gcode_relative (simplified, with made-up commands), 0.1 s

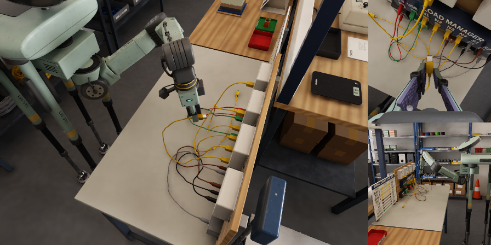R 704 -56 1083, 18 10 -98, 46 -89 -1, 16. Base. Camera 856 -513 1664, -23 56 -79, 92 38 0

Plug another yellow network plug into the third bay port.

G91 G1 X13.0 Y-18.0 Z6.8 A0.0 B0.0 C-3.8 S0.0
